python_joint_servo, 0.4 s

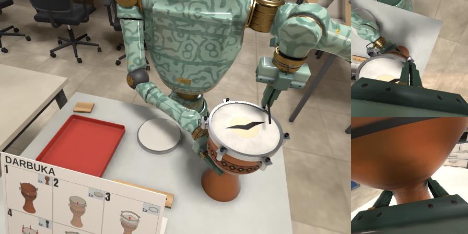R joints 32 -6 -63 75 -37 -16 -116, 482 224 129, 63 77 -11, 77 -64 -1, 82. L joints 97 62 -69 124 152 -136 -65, 393 275 338, -1 0 -100, -1 100 0, 4. Torso joints 296. Base. Camera 894 113 732, -68 -13 -72, -24 97 5
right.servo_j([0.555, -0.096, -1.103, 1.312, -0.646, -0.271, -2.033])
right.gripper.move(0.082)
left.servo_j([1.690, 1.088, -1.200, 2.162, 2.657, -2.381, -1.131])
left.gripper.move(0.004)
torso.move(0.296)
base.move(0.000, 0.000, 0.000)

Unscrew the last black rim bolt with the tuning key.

right.servo_j([0.556, -0.096, -1.104, 1.312, -0.645, -0.271, -2.033])
right.gripper.move(0.072)
left.servo_j([1.719, 1.105, -1.238, 2.173, 2.622, -2.328, -0.964])
left.gripper.move(0.000)
